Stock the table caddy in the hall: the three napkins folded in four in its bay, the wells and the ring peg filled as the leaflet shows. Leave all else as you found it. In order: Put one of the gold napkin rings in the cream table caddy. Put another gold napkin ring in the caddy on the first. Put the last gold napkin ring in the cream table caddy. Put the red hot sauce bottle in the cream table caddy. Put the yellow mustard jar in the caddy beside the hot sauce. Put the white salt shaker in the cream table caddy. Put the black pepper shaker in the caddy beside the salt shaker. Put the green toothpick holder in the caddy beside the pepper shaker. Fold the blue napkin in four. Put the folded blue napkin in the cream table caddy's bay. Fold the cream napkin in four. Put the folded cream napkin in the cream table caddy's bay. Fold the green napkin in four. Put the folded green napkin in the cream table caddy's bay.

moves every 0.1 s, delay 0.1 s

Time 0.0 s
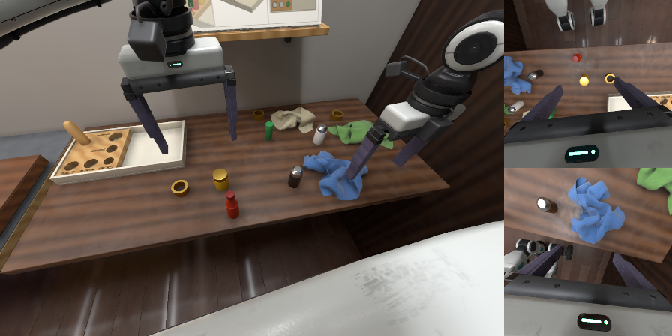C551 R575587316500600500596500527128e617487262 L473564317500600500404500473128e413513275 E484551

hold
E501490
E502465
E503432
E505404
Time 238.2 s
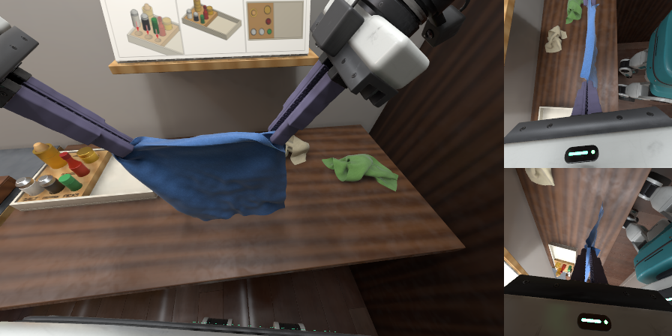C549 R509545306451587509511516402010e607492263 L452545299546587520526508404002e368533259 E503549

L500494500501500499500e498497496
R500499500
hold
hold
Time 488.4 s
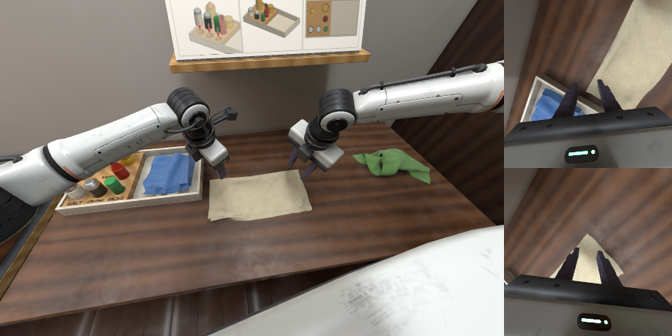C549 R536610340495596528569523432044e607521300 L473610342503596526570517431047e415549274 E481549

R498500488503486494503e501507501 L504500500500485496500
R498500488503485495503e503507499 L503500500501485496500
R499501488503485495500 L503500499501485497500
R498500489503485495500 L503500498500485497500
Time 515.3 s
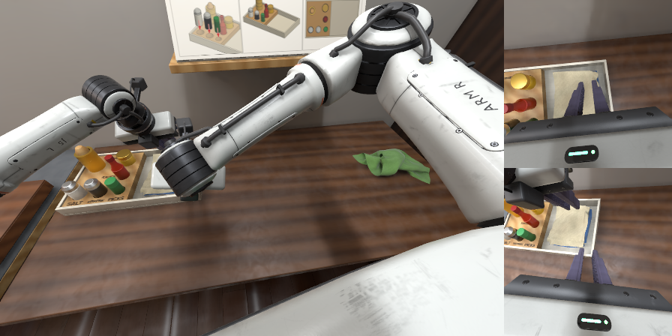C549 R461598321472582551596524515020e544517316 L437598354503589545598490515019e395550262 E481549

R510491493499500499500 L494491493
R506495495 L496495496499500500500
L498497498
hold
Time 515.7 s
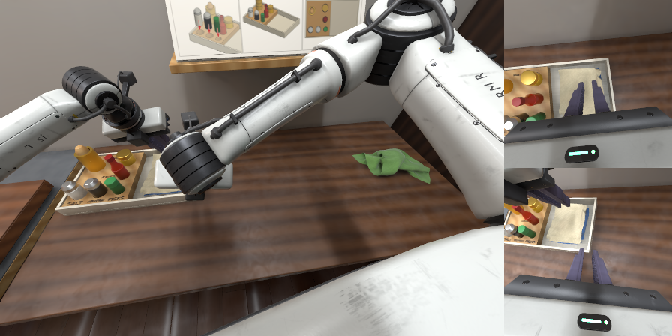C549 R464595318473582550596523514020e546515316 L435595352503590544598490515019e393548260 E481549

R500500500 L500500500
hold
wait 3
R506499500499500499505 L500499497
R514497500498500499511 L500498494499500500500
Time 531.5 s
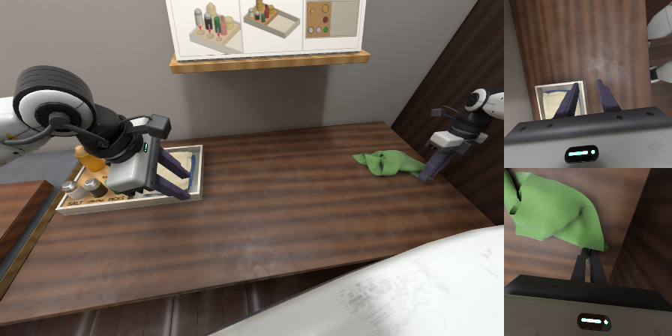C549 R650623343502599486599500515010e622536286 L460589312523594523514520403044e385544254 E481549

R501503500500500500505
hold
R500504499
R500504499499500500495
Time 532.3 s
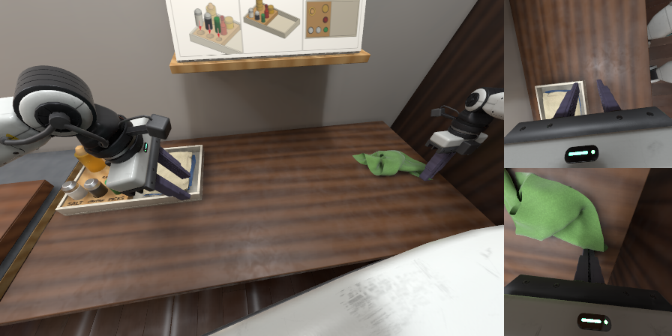C549 R650623343502599486599500514002e622536286 L460589312523594523514520403044e385544254 E481549

hold
hold
R500503500
hold
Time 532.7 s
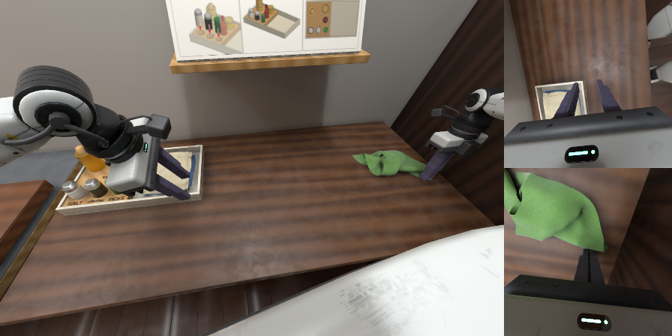C549 R650623343502599486599500514002e622535286 L460589312523594523514520403044e385544254 E481549

hold
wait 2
R500498499 L501500501
R499490499 L502500501501499499500
R496478500501502500500 L504499500501498496500
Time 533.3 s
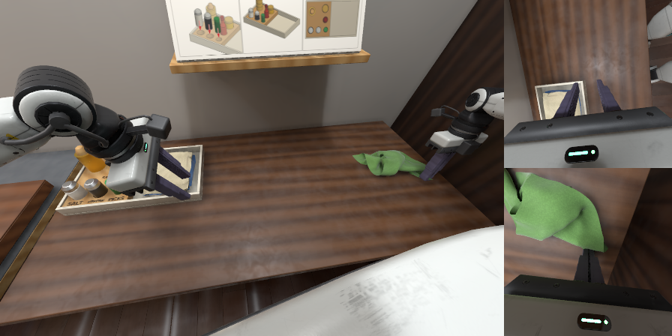C549 R650622343502599486599500514002e622535285 L460589312523594523515520403044e385544253 E481549

R493469500502503501500 L506498499501497494500
R488465500503506502500 L509498499502497493500
R484465500504510503500 L512499500503497493500
R481466500505513504500 L514499499503496492500
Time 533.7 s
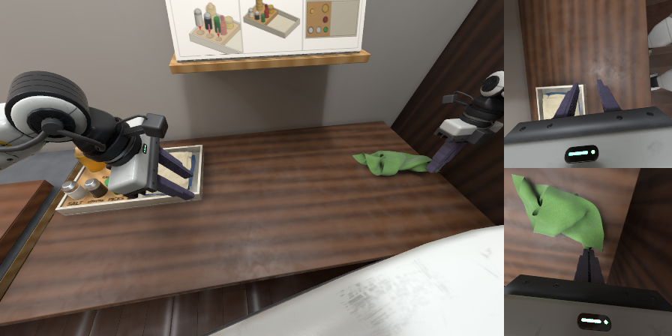C549 R647611343500599489600501509002e626533279 L463588311530592526520521404044e384546252 E481549

R479466500505514504500 L515498498502496491500
R479466500505514504500 L515497498502496491500e495504493
R479466501506514505500 L515498499503496491500e496506493
R478467501505514505500 L514498499503496491500
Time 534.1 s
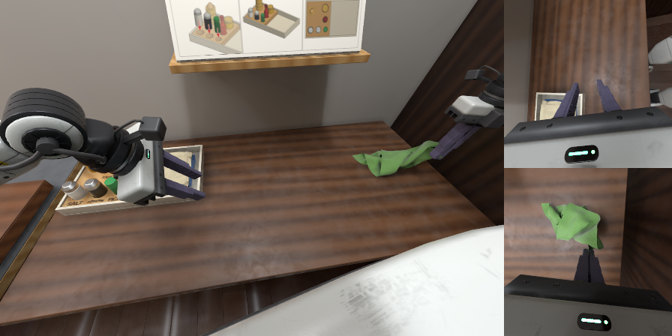C549 R638595344494600499599506489002e630534270 L469587311539586532528521406044e383549249 E481549

R478468500504513505500 L514498498502496491500
R477470499502513507500 L513499498502496492500
R476473498500512509500 L512499498502497492500
R475475497499511511500 L511499499502497493500
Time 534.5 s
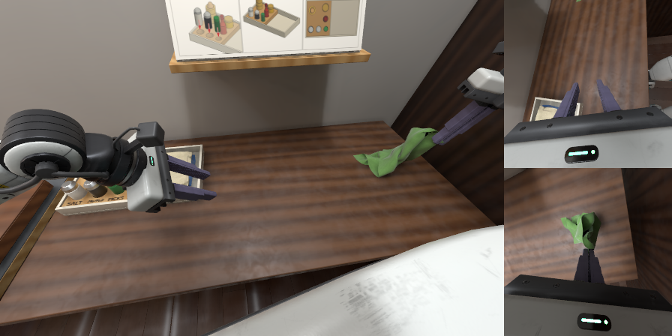C549 R627579344485599508593517467002e632534267 L476586310549578538538520410044e381554246 E481549

R474476497498510512500 L511500499502497493500
R474476497497510512500 L511499498502497493500
R473476496497510512500 L510499498502497494500
R473476496497510512500 L510499498502497494500
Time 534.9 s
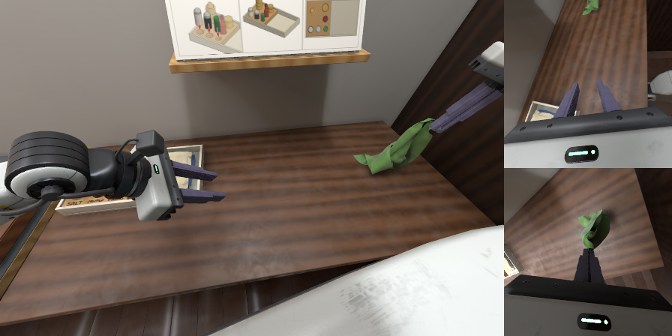C549 R617569343472595509584529453002e631534267 L480586309554573542543519412044e381557244 E481549

R474476497497511513500 L510499498502497493500
R474475498497511513500 L510500498502497493500
R474475497498510512500 L510499498502497494500
R475476497498510512500 L510499498502497494500
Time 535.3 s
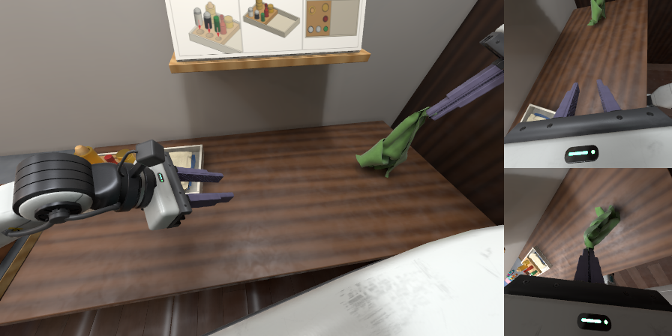C549 R605558341456589511568541439002e631533267 L485586308559566547549517415044e382561241 E481549

R475476497497510512500 L510499498502497493500
R473475497497510512500 L511499499502497493500
R471476497497509512500 L511500498502497494500
R469476495496507512500 L512500498502497493500
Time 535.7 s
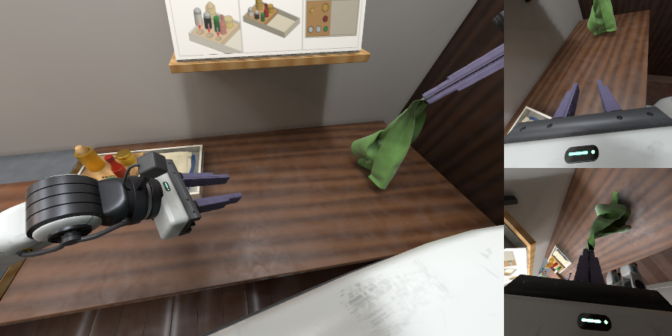C549 R593547340443581516549549428002e632534266 L489585308563558552555514417044e383566239 E481549

R466477494495505511500 L513499498502497493503
R463478494494504510500 L513499498502497493500
R461478494494503510500 L513499498502497492504
R461478493494503510500 L514499498502497492500e509516494
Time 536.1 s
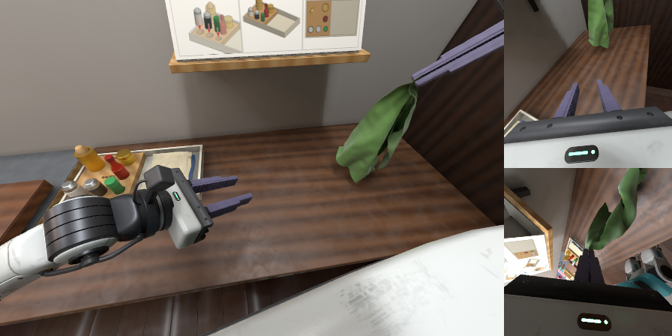C549 R578537338432572516534550420002e631533267 L495585307566550556560510421044e386573237 E481549

R461478492494503510500 L514499497502496493500e510517494
R461478493494503510500 L514499497502496493500
R462478493494503510500 L513499497502497493500
R465480494495503510500 L512499498502497493500
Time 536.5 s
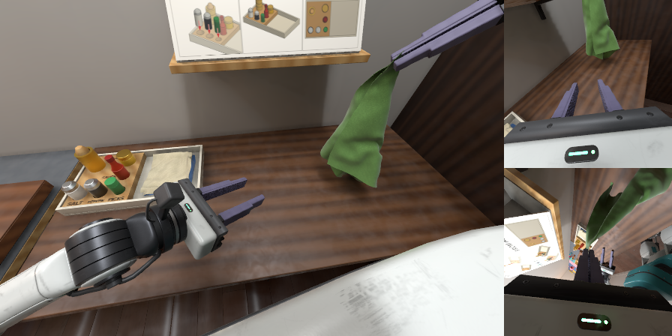C549 R559526334422561513522546414002e630531270 L502585306568539562565505425048e392583234 E481549

R468482494496502509500 L511499498502497493500
R476486495496502507500 L508499499502498495500
R485491497 L505499499501498497500
R493496499499500502500
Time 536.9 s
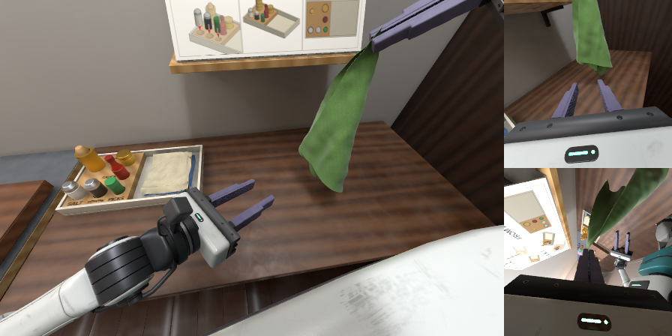C549 R546519332416553512514542410002e630530271 L506584305569532565568501427048e397590230 E481549

L501500500
hold
hold
hold
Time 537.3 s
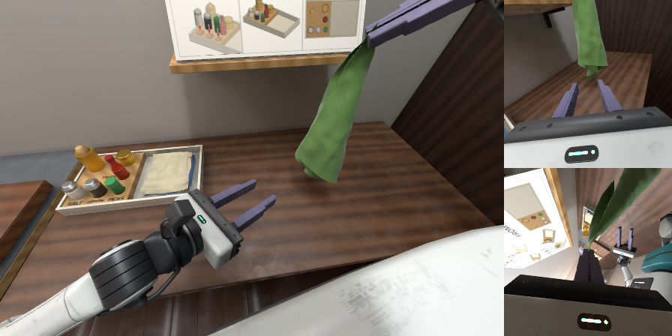C549 R545519332416552511514542410002e630530271 L507584305569531566569500428048e397590230 E481549

hold
hold
hold
hold
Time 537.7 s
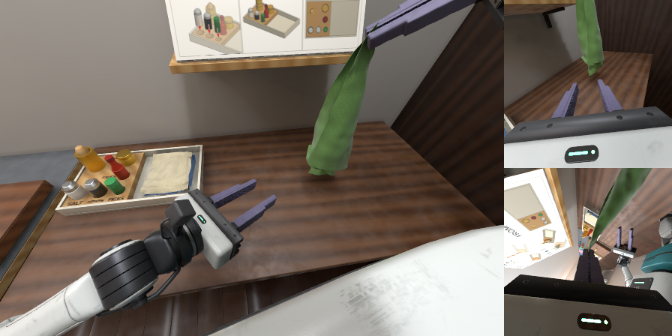C549 R545519332416552511514542410002e630530271 L507584305569531566569500428048e397590230 E481549

hold
hold
hold
hold
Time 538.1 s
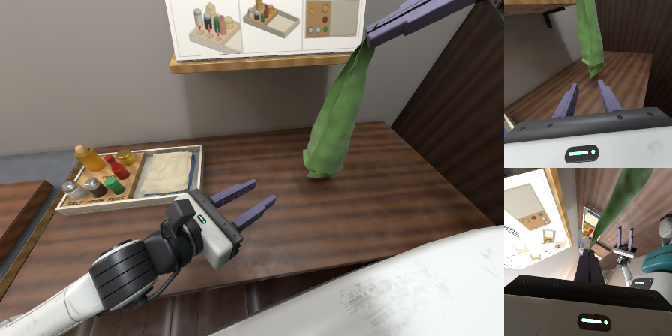C549 R545519332416552511514542410002e630530271 L507584305569531566569500428048e397590230 E481549

hold
hold
hold
hold
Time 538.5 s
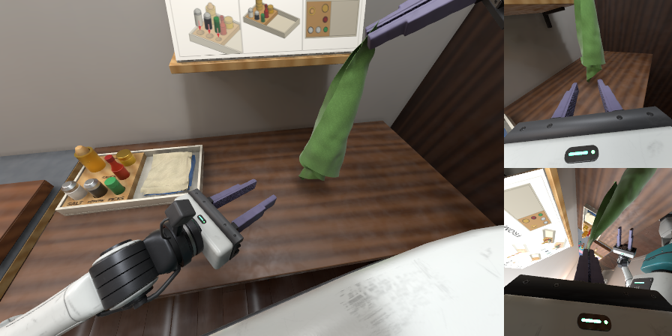C549 R545519332416552511514542410002e630530271 L507584305569531566569500428048e397590230 E481549

hold
hold
hold
hold
